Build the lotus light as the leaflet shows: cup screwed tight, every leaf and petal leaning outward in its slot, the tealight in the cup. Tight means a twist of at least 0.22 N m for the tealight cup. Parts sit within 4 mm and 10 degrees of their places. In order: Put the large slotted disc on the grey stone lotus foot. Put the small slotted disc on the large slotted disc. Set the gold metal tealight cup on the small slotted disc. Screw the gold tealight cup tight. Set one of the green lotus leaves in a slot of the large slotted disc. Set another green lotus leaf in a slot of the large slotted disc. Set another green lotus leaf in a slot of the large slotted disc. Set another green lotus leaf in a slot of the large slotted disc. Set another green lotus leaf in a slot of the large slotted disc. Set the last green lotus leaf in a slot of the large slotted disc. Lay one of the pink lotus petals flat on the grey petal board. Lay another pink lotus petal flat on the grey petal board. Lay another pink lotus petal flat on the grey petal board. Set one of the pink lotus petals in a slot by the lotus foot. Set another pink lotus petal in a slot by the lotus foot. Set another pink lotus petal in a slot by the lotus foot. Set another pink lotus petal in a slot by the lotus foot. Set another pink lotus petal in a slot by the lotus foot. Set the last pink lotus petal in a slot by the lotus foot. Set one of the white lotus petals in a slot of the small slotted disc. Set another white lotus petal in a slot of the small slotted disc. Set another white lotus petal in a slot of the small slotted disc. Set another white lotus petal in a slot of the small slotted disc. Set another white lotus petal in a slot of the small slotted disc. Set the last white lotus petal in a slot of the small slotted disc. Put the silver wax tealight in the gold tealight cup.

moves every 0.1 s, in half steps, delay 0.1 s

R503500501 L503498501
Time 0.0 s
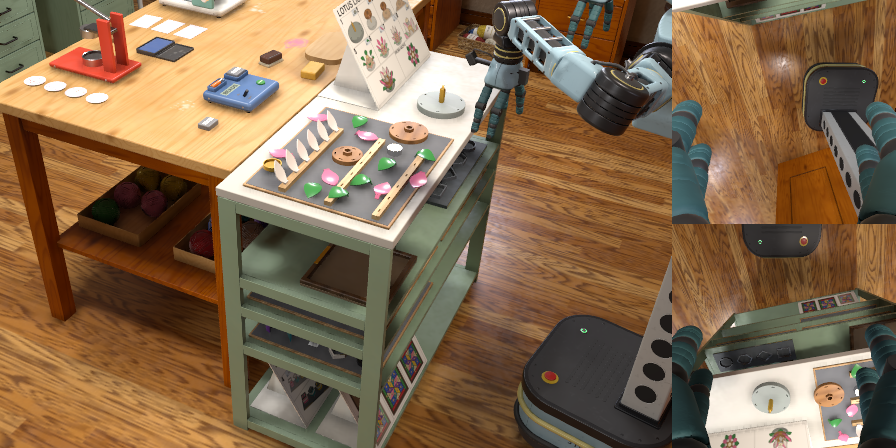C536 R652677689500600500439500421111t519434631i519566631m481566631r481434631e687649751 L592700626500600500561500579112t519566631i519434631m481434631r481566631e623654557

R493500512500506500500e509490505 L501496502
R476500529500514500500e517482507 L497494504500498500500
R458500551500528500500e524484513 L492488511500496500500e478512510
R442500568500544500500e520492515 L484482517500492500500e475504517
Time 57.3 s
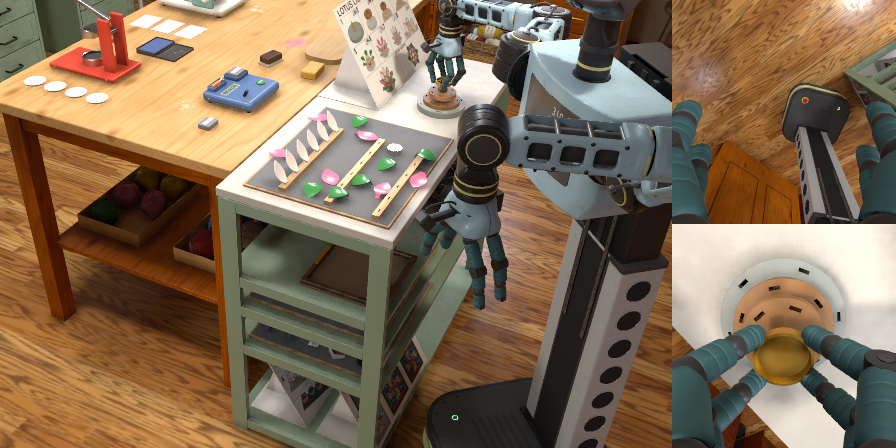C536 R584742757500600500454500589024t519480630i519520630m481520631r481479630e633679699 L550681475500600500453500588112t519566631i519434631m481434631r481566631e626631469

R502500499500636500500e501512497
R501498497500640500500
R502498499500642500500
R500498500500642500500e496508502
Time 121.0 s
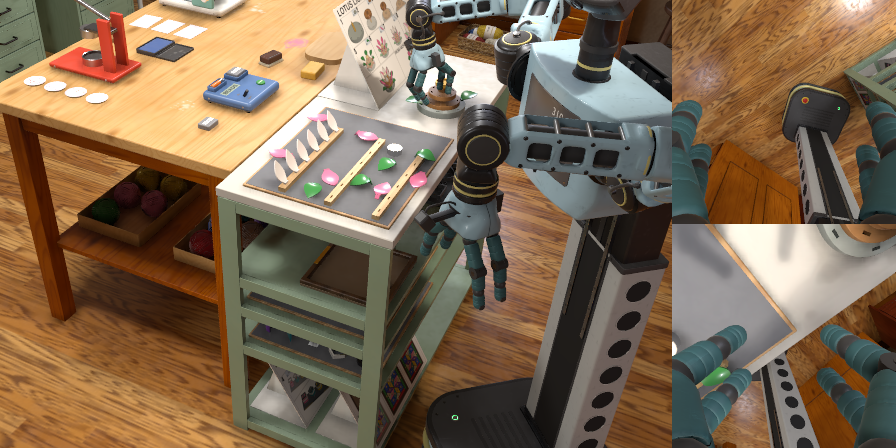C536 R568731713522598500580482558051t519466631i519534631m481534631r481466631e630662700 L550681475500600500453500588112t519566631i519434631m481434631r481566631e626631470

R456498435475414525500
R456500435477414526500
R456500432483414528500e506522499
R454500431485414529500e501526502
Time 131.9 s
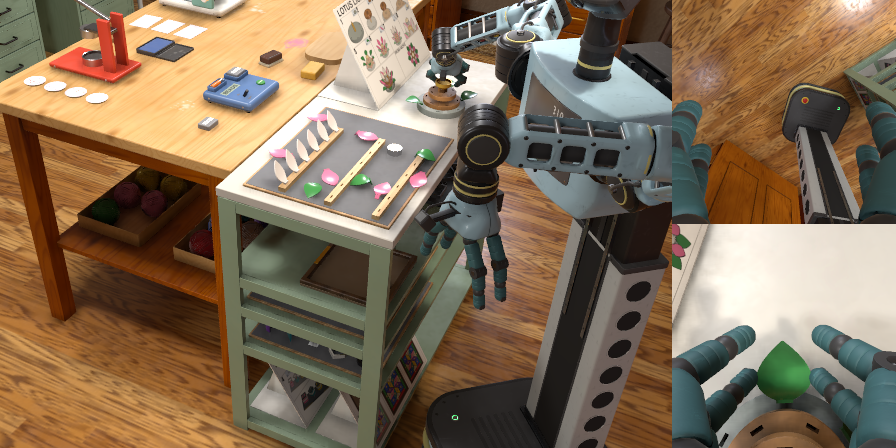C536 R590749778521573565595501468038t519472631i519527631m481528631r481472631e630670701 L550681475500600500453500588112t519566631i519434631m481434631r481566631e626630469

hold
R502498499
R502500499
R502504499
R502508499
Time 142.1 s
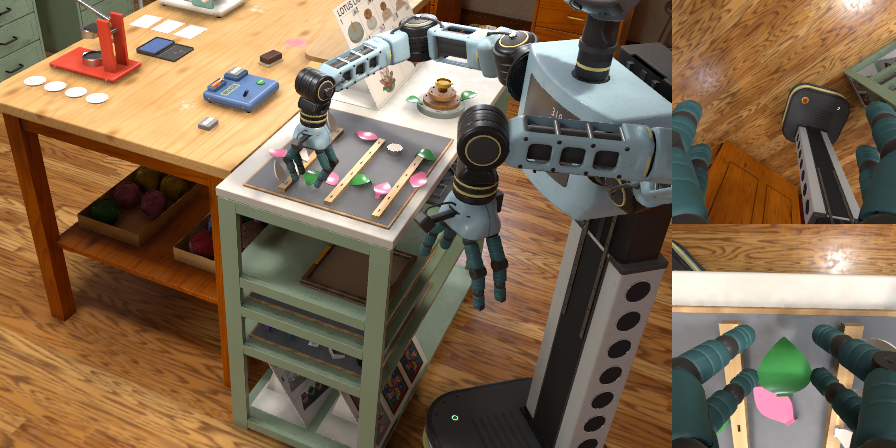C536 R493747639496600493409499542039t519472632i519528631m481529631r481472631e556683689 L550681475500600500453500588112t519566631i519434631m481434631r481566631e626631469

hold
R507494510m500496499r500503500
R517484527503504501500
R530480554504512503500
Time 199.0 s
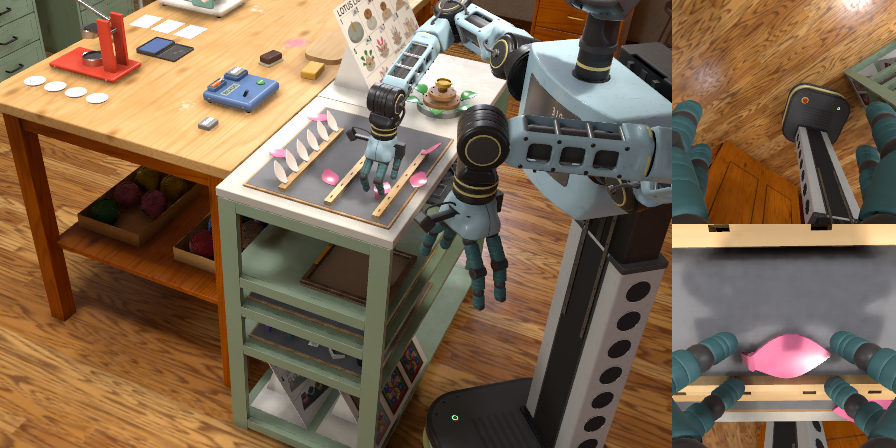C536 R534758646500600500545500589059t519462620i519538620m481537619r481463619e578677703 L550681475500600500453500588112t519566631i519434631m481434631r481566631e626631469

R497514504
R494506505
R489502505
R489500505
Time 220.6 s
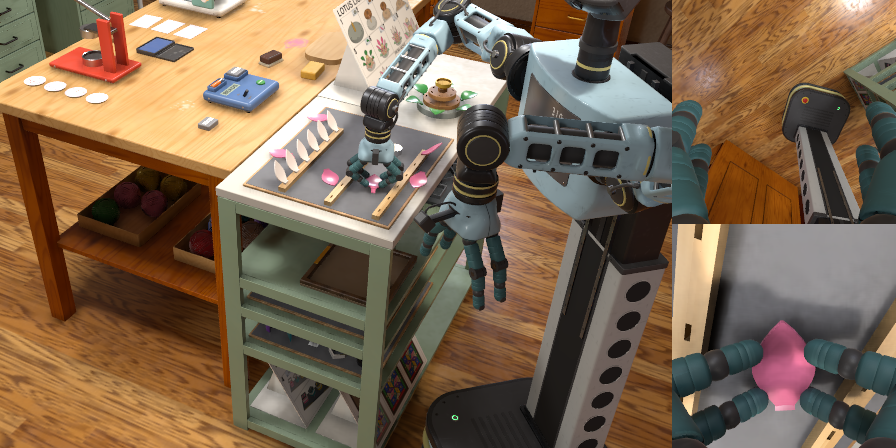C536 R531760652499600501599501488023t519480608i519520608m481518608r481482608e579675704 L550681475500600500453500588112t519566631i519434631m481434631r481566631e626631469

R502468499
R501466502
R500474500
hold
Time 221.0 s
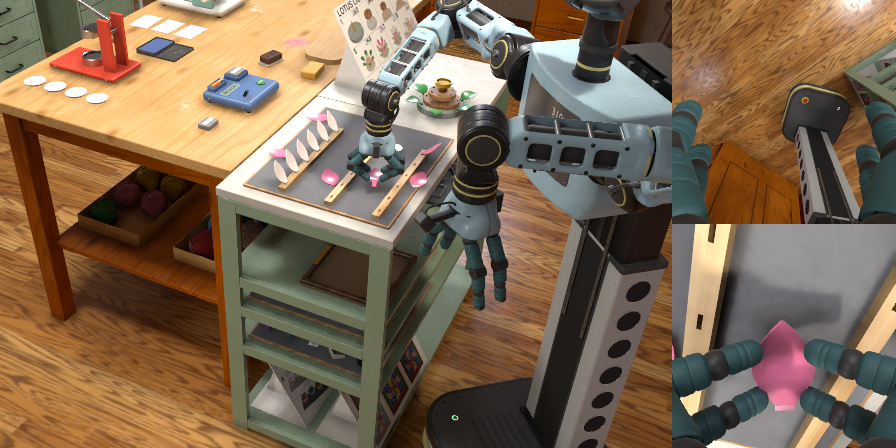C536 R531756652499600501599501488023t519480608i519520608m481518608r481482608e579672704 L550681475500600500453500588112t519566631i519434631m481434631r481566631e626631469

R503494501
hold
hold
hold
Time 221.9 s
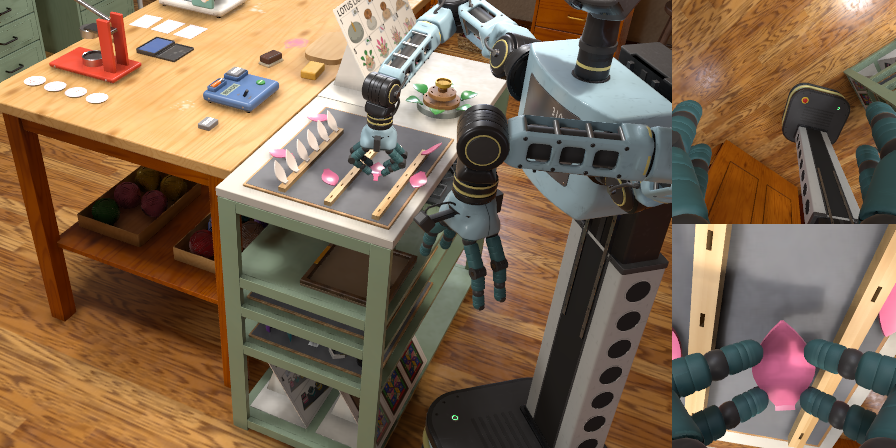C536 R533752652504600499597496478023t519480608i519520608m481518608r481482608e580668704 L550681475500600500453500588112t519566631i519434631m481434631r481566631e626631469

R541484507493578466500
R541488507494588461500
R539490508499592456500
R539490508502592453500
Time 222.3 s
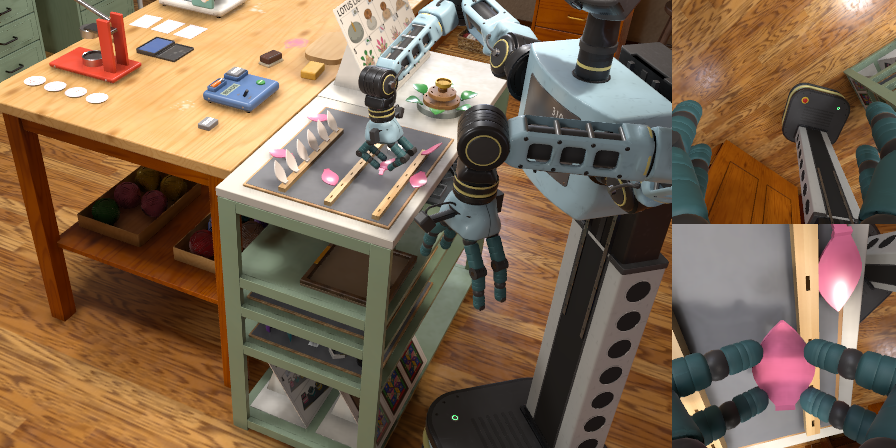C536 R540750653521597489575477438023t519480608i519519608m481518608r481482608e582665704 L550681475500600500453500588112t519566631i519434631m481434631r481566631e626631469

R537490507507590450500
R537490507513588447500
R536490505518586445500
R537492507521584441500
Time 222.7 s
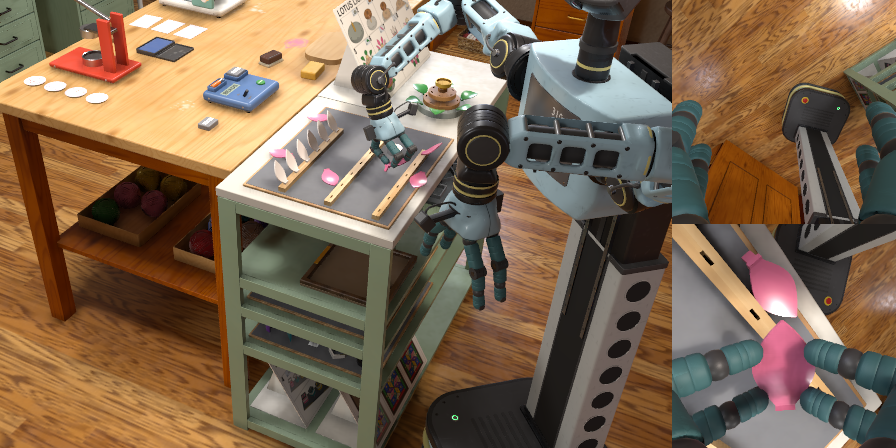C536 R546748654539589479527467410023t519480608i519520608m481518608r481482608e582665704 L550681475500600500453500588112t519566631i519434631m481434631r481566631e626631469

R538492506524580440500
R538492506527574441500
R538490506529564444500
R538492506527556449500
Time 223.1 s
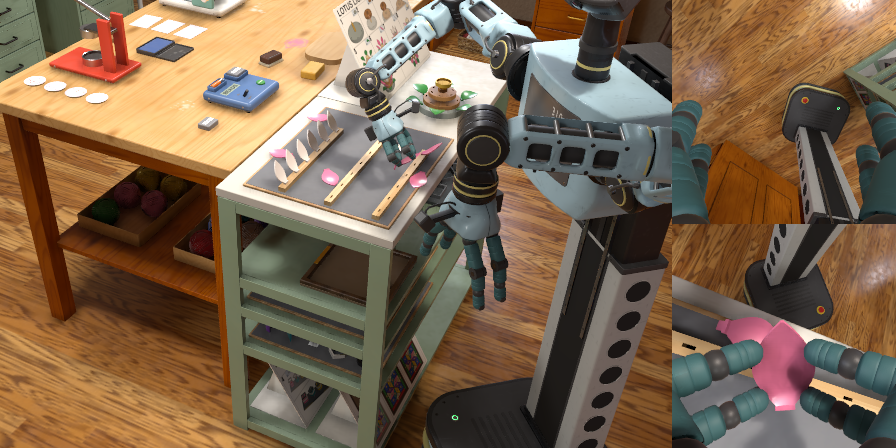C536 R553746654556577469477479405023t519480608i519520608m481518608r481482608e581668704 L550681475500600500453500588112t519566631i519434631m481434631r481566631e626631469

R540494505524546457500
R540500505521534465500
R531514505513522476500
R521526503
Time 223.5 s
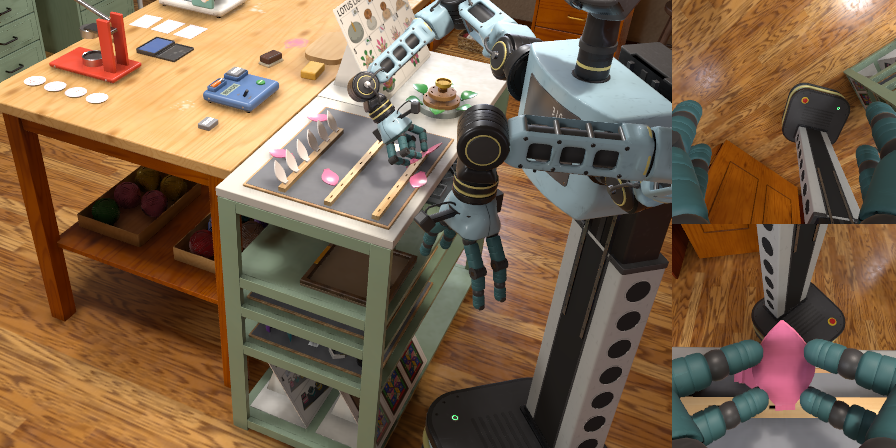C536 R559746655564568465454498411023t519480608i519520608m481518608r481482608e581668704 L550681475500600500453500588112t519566631i519434631m481434631r481566631e626631469

R512526501
R505518502502500499500
hold
hold
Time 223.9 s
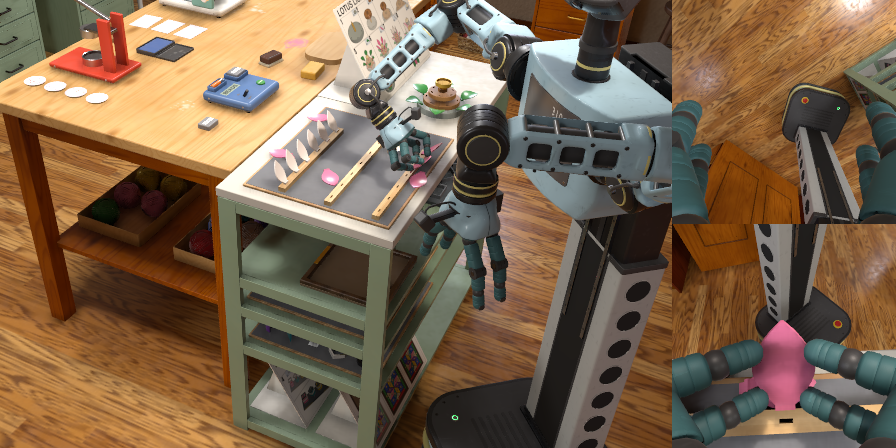C536 R560750655565567464452500412023t519480608i519520608m481518608r481482608e580670704 L550681475500600500453500588112t519566631i519434631m481434631r481566631e626631469

hold
R493502503501500502500
R486504507500500504500
R486508507
R491512504
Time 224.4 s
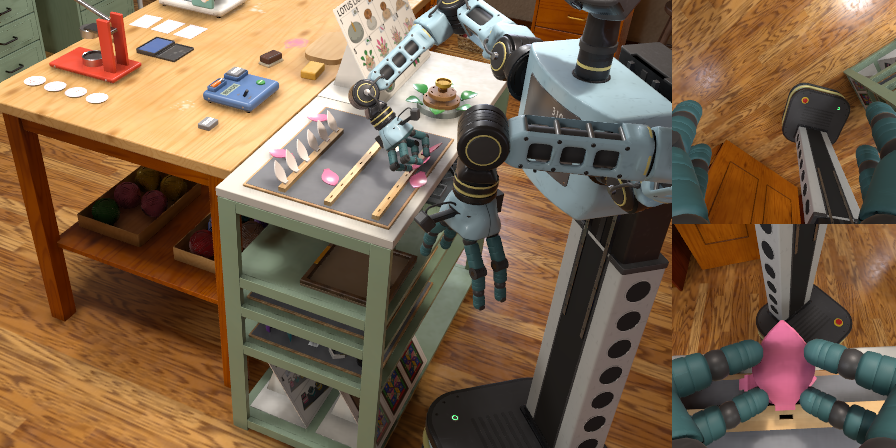C536 R558750656565568465452500412023t519480608i519520608m481518608r481482608e580671704 L550681475500600500453500588112t519566631i519434631m481434631r481566631e626631469

R496512502501500502500
R500512500
R502510499
R501510502
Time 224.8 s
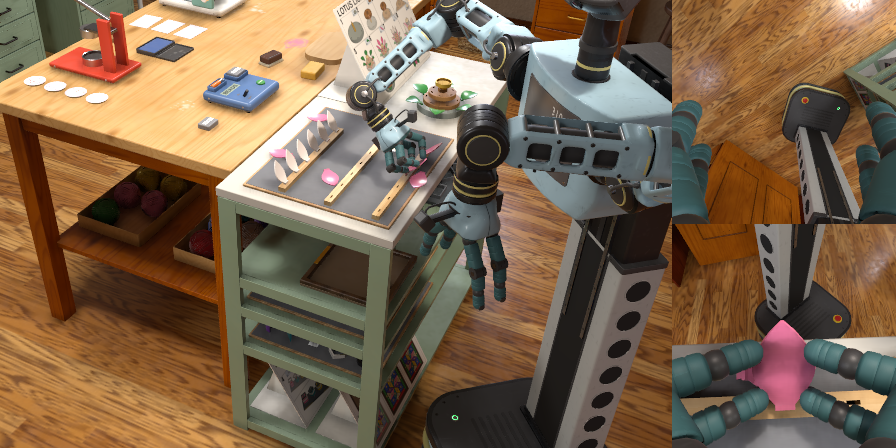C536 R557752656564568465452499412023t519480608i519520608m481518608r481482608e580673704 L550681475500600500453500588112t519566631i519434631m481434631r481566631e626631469

R501508502
hold
hold
Rt500502499i500496498m500497499r500503498
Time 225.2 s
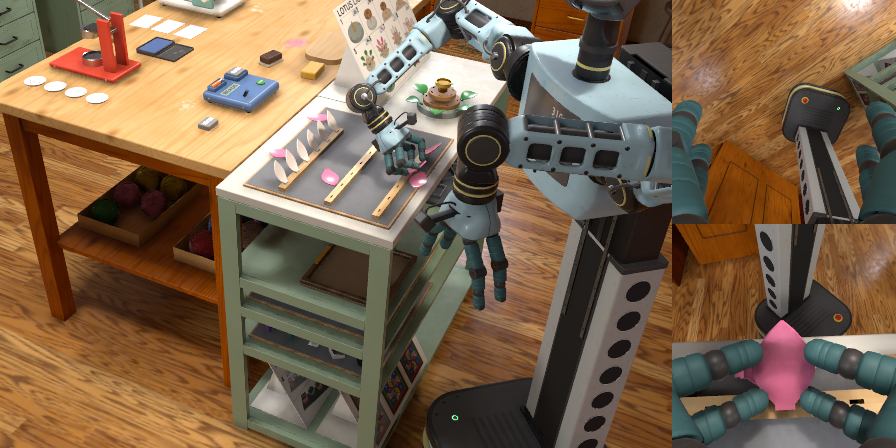C536 R557753656564568465452499412023t519480608i519520608m481518608r481482608e579674704 L550681475500600500453500588112t519566631i519434631m481434631r481566631e626631469

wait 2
R502502499
R502504499
R502506499
R502506499r500502499
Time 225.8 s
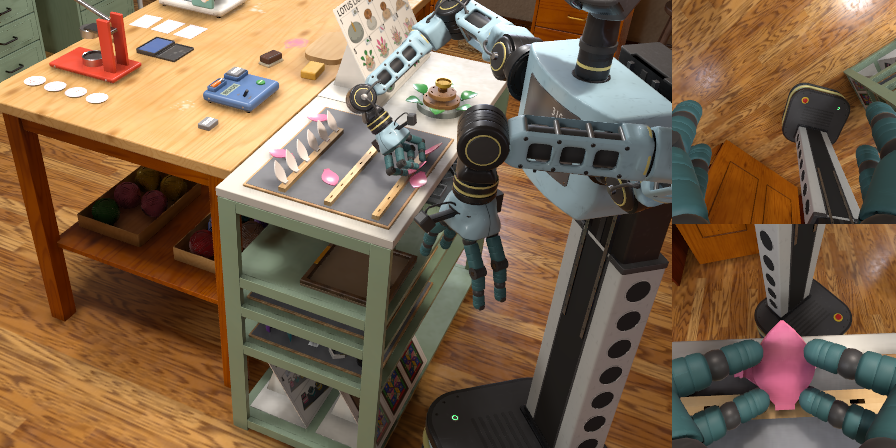C536 R557754656564568465452499412023t519480608i519519608m481518608r481482607e579674704 L550681475500600500453500588112t519566631i519434631m481434631r481566631e626631469

Rt500501500i500498499m500499499r500501500
R503502501t500499500i500501500m500502500r500497501
Rt500497501i500503501m500505501r500495502
hold
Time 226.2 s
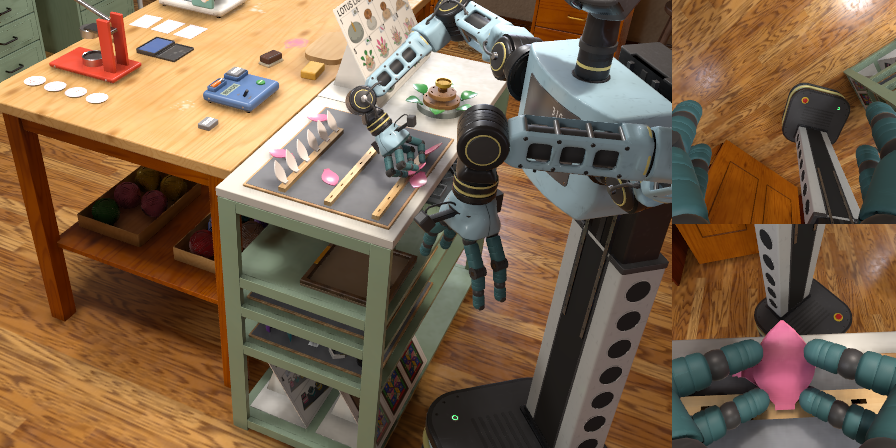C536 R557755656564568465452499412023t519480608i519520608m481519608r481481608e579675704 L550681475500600500453500588112t519566631i519434631m481434631r481566631e626631469

hold
Rt500497501i500504501m500504501r500496501
Ri500503500
Rt500498500
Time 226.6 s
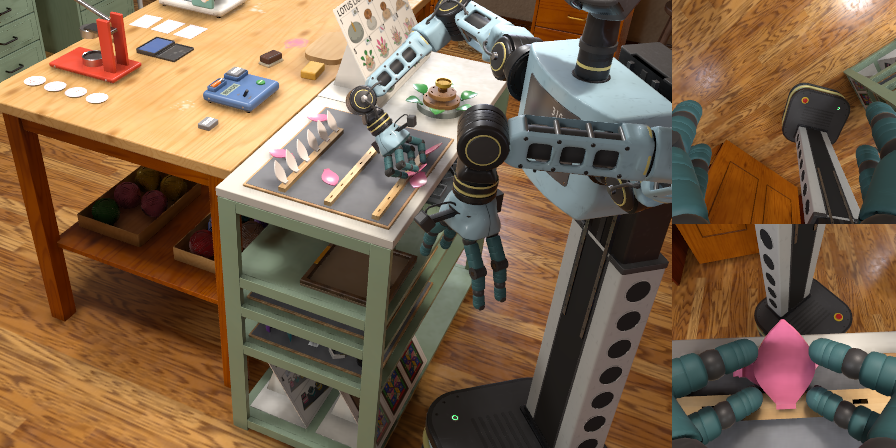C536 R557755656564568465452499412032t519476610i519524609m481524609r481476610e579675704 L550681475500600500453500588112t519566631i519434631m481434631r481566631e626631469

Ri500501500m500501500r500499500
Rt500498501i500502501m500502501r500498501
hold
Rt500499501
hold
Rt500499501i500502501m500502501r500498501
hold
Ri500501501m500501501r500499501
Ri500501501m500501501
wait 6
R485480510
R464464517
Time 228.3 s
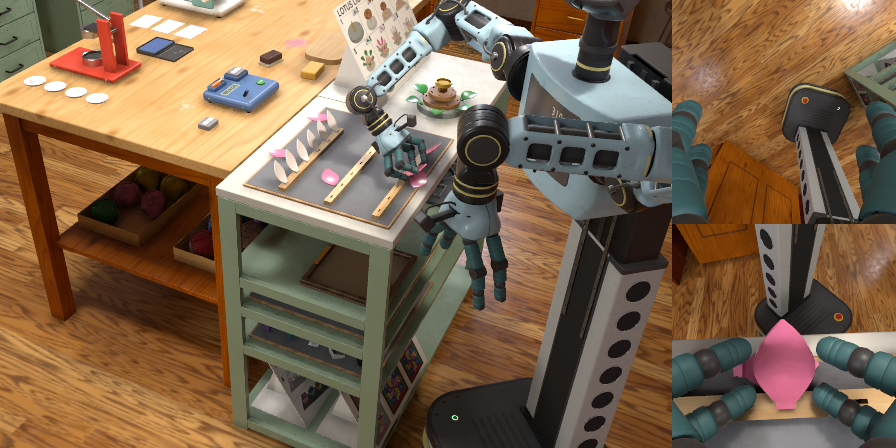C536 R557755656564568465452499412038t519473611i519527612m481527612r481473611e579675704 L550681475500600500453500588112t519566631i519434631m481434631r481566631e626631469

R433454521500498509500
R408458515500496518500t500499501i500501501m500501501r500499501
R389466509499492531500
R381476501501488544500
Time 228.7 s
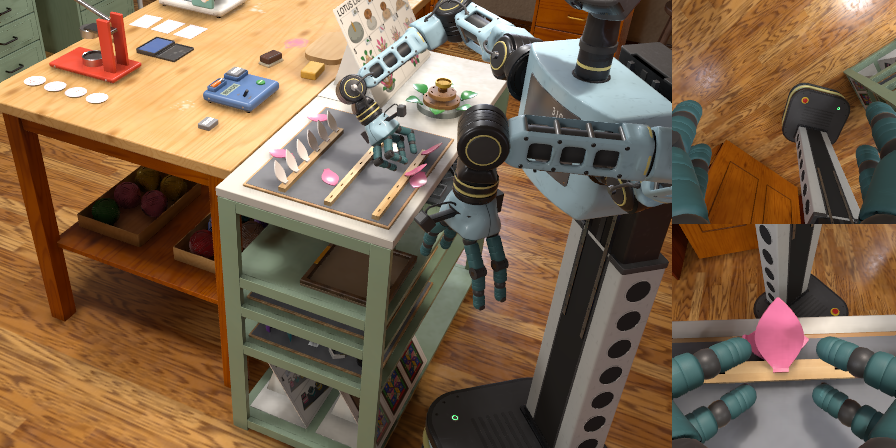C536 R546748660561572465453497412039t519472612i519528612m481528612r481472612e577678703 L550681475500600500453500588112t519566631i519434631m481434631r481566631e626631469

R379480498503486552500
R383484496504484556500e475526485
R390486497504486551500e473522484
R401488496504486545500
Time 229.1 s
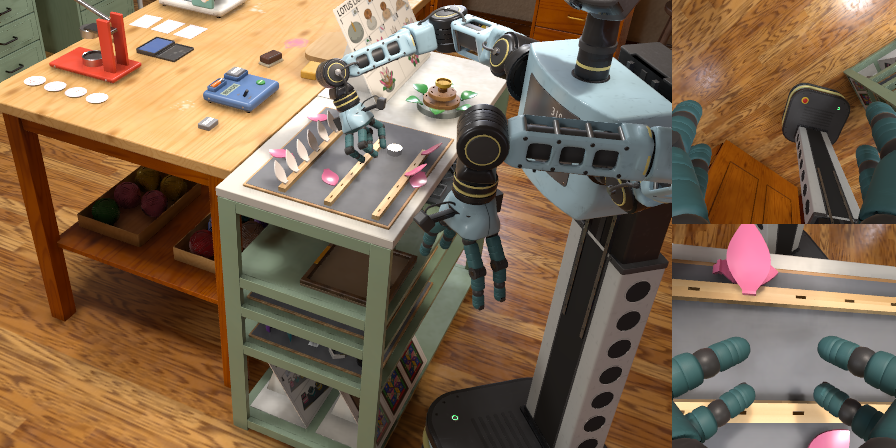C536 R526745660542586470463486408040t519472612i519528613m481528613r481472612e573683701 L550681475500600500453500588112t519566631i519434631m481434631r481566631e626631469

R412494496503490534500
R425502496503492525500
R448516498503496516500
R471528500
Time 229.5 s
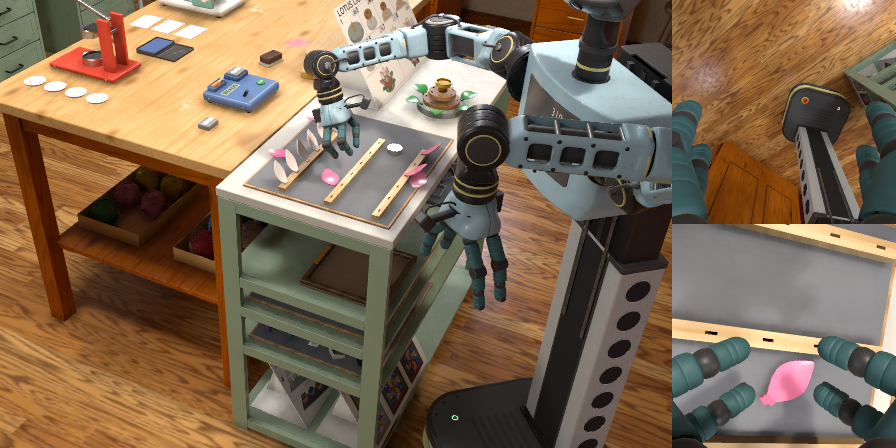C536 R512745660528592474471482406040t519472612i519528613m481528613r481472612e569688697 L550681475500600500453500588112t519566631i519434631m481434631r481566631e626631470

R489526501
hold
hold
hold
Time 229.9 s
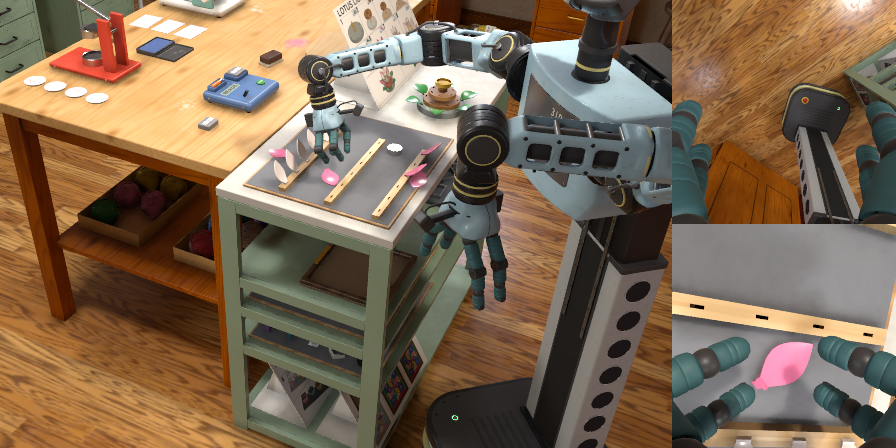C536 R509749660526593475472482406040t519472612i519528613m481528613r481472612e568690696 L550681475500600500453500588112t519566631i519434631m481434631r481566631e626631469

hold
R502516499
R504534498
R504544498
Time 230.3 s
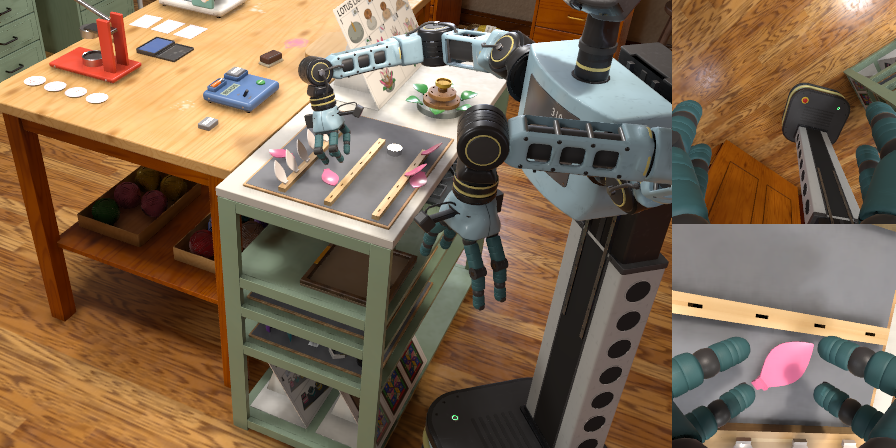C536 R509751660526593475472482406040t519472612i519528613m481528613r481472612e568690696 L550681475500600500453500588112t519566631i519434631m481434631r481566631e626631469

R504544498
R502538499
R500530500
R494520496
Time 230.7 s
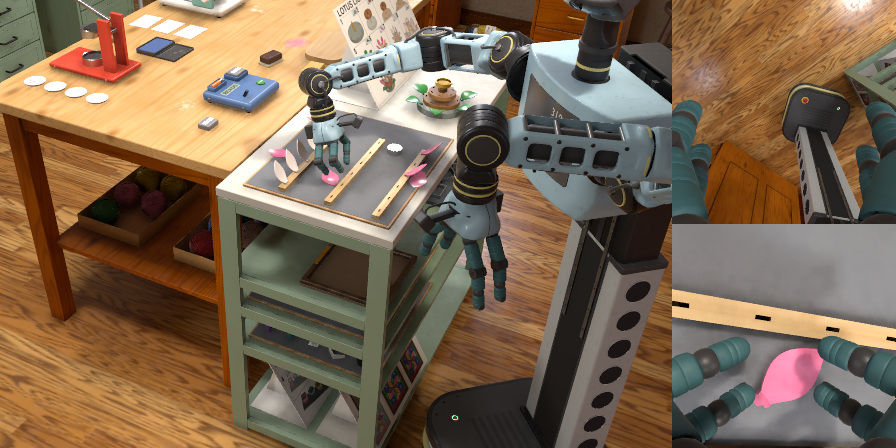C536 R509758659526593475472482406040t519472612i519528613m481528613r481472612e567693695 L550681475500600500453500588112t519566631i519434631m481434631r481566631e626631469

R487510491
R479502488
R475500485
R475498485
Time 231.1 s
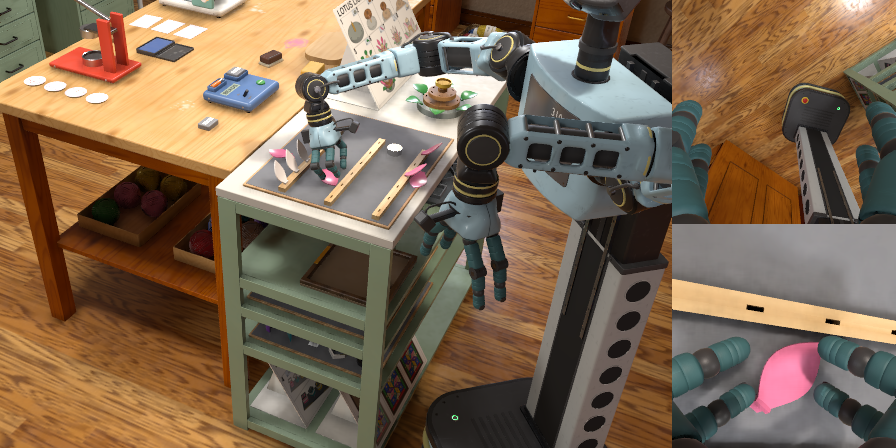C536 R506759658526593475472482406040t519472612i519528613m481528613r481472612e565695692 L550681475500600500453500588112t519566631i519434631m481434631r481566631e626631469

R478498486
R479498488
R481498489
R490494494
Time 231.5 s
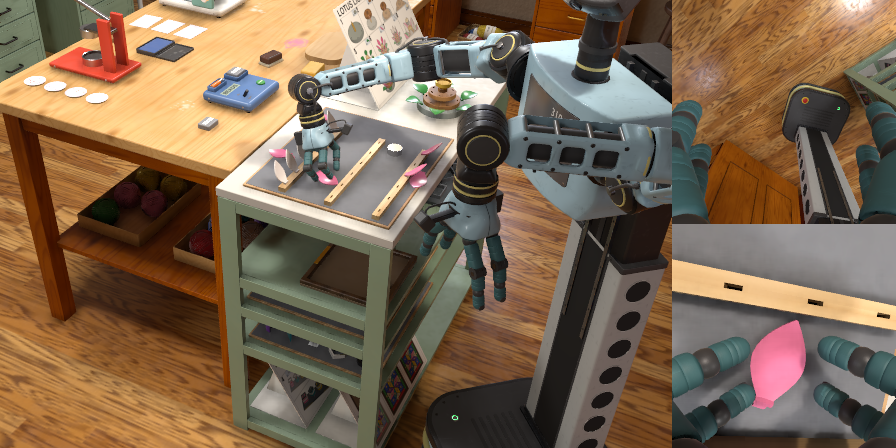C536 R502759656526593475472482406040t519472612i519528613m481528613r481472612e562697689 L550681475500600500453500588112t519566631i519434631m481434631r481566631e626631469

R499490498
R504478500
R505466502
R503452501
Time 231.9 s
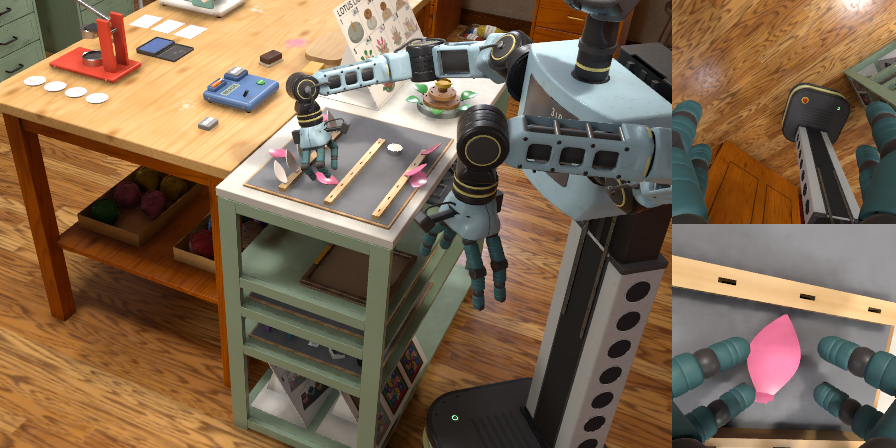C536 R502756656525593475472482406040t519472612i519528613m481528613r481472612e562696689 L550681475500600500453500588112t519566631i519434631m481434631r481566631e626631469

R503442501
R503442501
R503448501
R502464499
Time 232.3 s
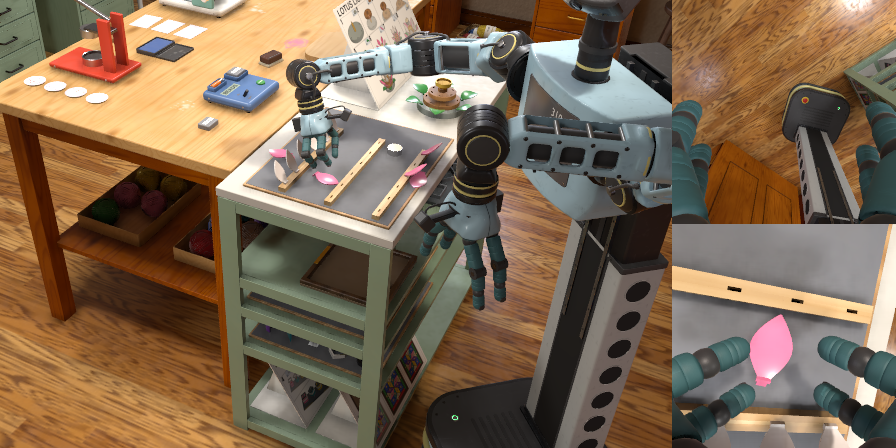C536 R502748656525593475472482406040t519472612i519528613m481528613r481472612e562693691 L550681475500600500453500588112t519566631i519434631m481434631r481566631e626631469

hold
hold
hold
R503498501
hold
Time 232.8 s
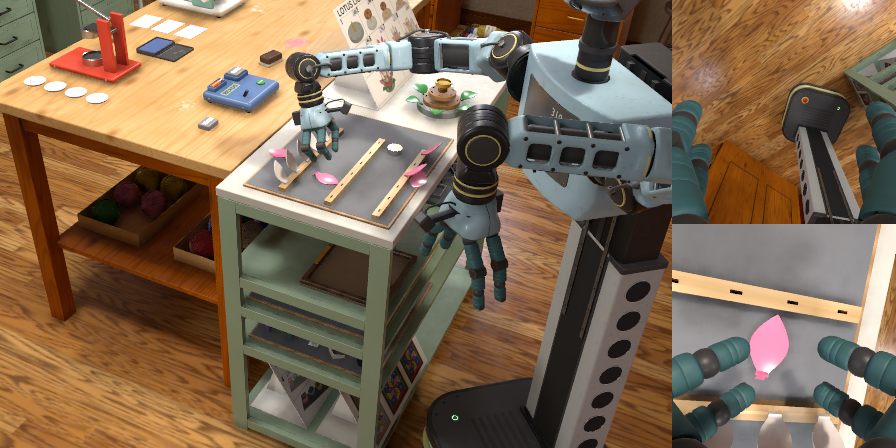C536 R502745656525593475472482406040t519472612i519528613m481528613r481472612e561693691 L550681475500600500453500588112t519566631i519434631m481434631r481566631e626631469

R503498501504506505500t500501499i500498499m500498499r500502499
R505500502517516512500t500504499i500494498m500494498r500506498
R505502502529528519500t500501499i500498499m500498499r500502499
R508504503537538527500t500503499i500495498m500495498r500505498
R507504501538540528500t500499500i500502500m500502500r500498500
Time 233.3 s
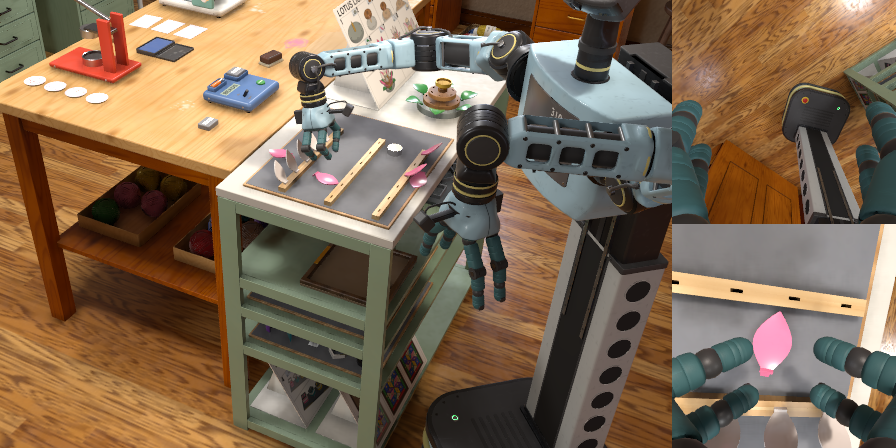C536 R502746656517597482464490407034t519474611i519525611m481525611r481475611e565691694 L550681475500600500453500588112t519566631i519434631m481434631r481566631e626631469

R507506501533538528500
R504516500524530522500
R504528500513518514500
R503532501
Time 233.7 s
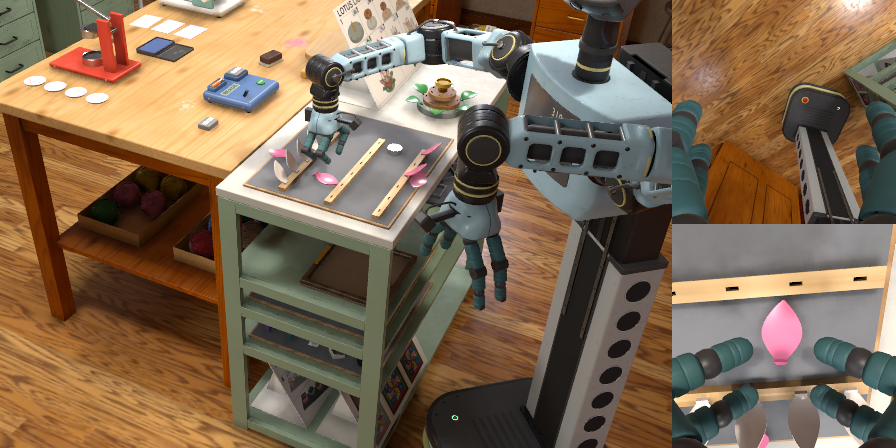C536 R502747657501600499447499415036t519474611i519526611m481526611r481474611e568688697 L550681475500600500453500588112t519566631i519434631m481434631r481566631e626631470

hold
hold
hold
hold
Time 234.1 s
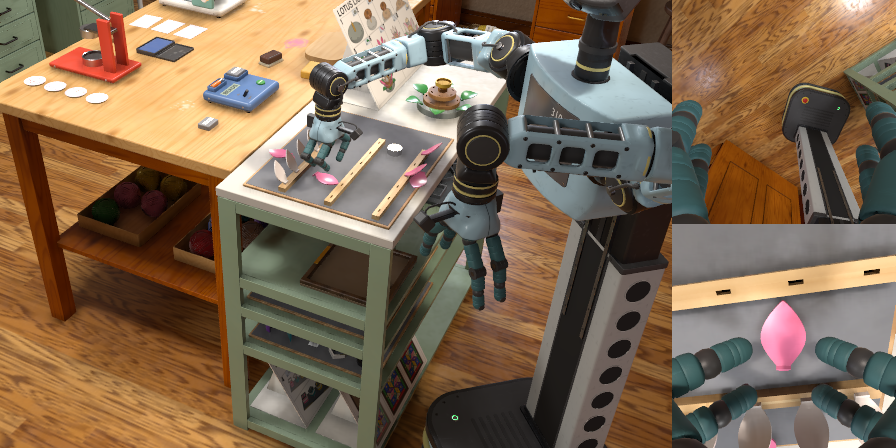C536 R502751657500600500445500416037t519473611i519527611m481527611r481474611e568689696 L550681475500600500453500588112t519566631i519434631m481434631r481566631e626631469

hold
R503514501
R503528501
R503540501
R502542499
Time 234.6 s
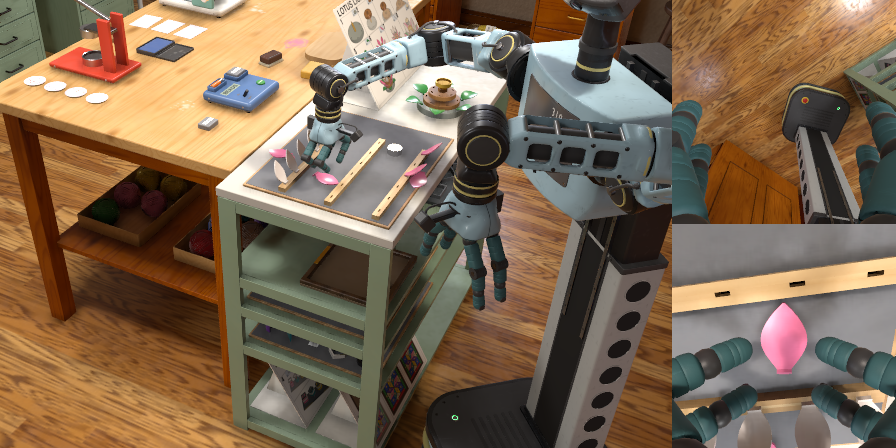C536 R502754657500600500445500416037t519473611i519527611m481527611r481474611e568690696 L550681475500600500453500588112t519566631i519434631m481434631r481566631e626631469

R503540501
R502536499500500500500
R502528499
R503524501
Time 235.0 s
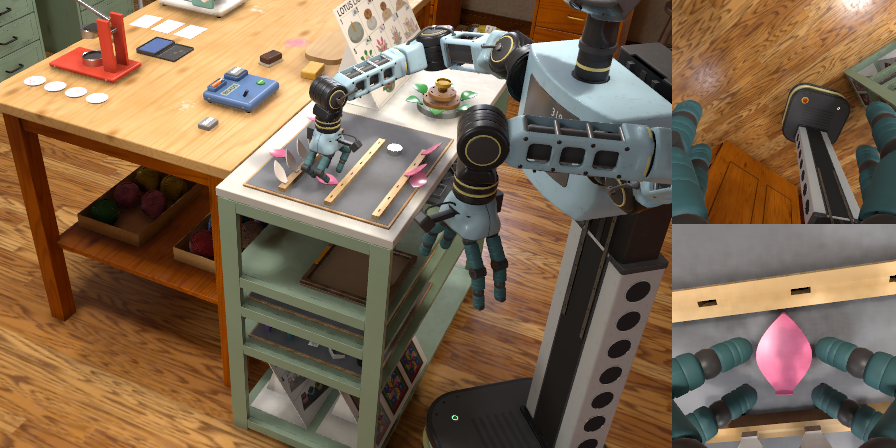C536 R502760657500600500445500416037t519473611i519527611m481527611r481474611e568693695 L550681475500600500453500588112t519566631i519434631m481434631r481566631e626631469

R503516501t500502499i500497499m500497499r500503499
Rt500501499i500499499m500499499r500501499
R502504499t500502499i500497499m500497499r500503499
Rt500503498i500494497m500494497r500506497
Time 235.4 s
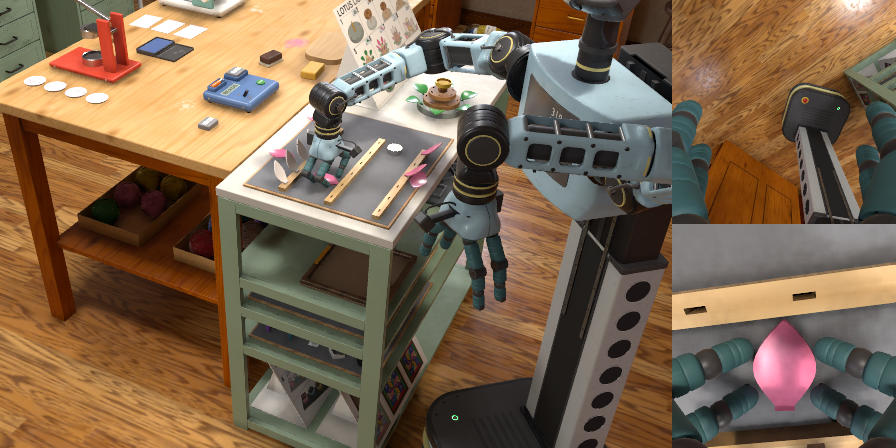C536 R502763657500600500445500416034t519475611i519525611m481525611r481475610e568693695 L550681475500600500453500588112t519566631i519434631m481434631r481566631e626631469

Rt500505497i500492496m500492496r500508496
Rt500506496i500492495m500492495r500508495
Rt500506497i500493496m500493496r500508496
Rt500504499i500495498m500495498r500505498
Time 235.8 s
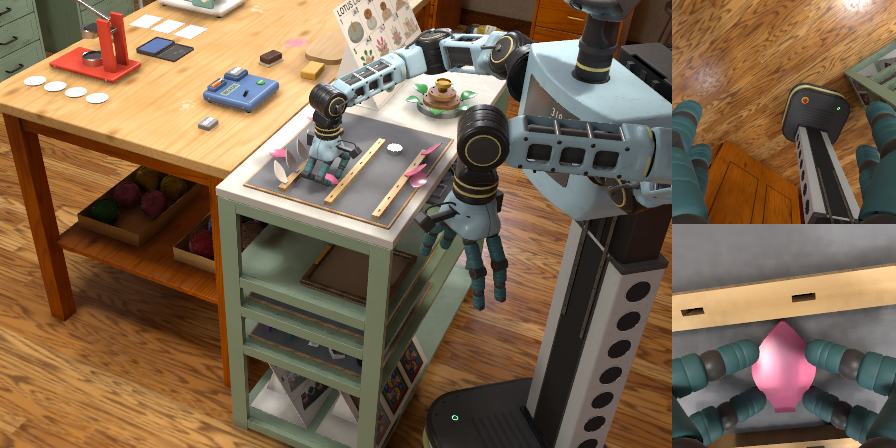C536 R502763657500600500445500416023t519480607i519519607m481519607r481481607e567693695 L550681475500600500453500588112t519566631i519434631m481434631r481566631e626631469

hold
Rm500497499
Rt500501500i500497499m500499500r500502500
hold
R503498501
R503494501r500502499
R503490501
